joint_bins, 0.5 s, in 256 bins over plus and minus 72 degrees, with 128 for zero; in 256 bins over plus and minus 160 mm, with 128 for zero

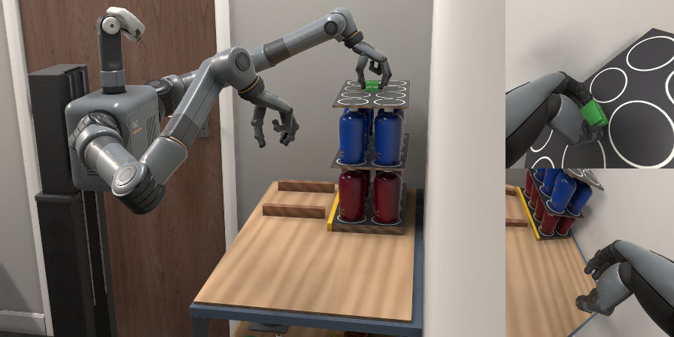R joints 53 59 -14 124 79 -97 28, 519 -151 381, 0 0 -100, 82 57 0, 41, tips 17 18 124, 26 75 125, 6 75 125, -13 40 67. L joints 87 64 -54 59 80 -78 13, 731 398 420, 0 -1 -100, -100 1 0, 35, tips 17 -20 124, 26 -71 125, 6 -71 125, -14 -43 56. Torso joints 613. Base. Camera 821 -1733 803, -21 93 -29, 98 21 -3

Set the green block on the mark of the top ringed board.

128 128 128 128 128 128 128 109 128 128 128 128 128 128 128 128 128 128 128 128 130 127 128 126 128 127 127 101 127 143 130 129 121 129 128 119 130 128 128 128 128 128 128 128
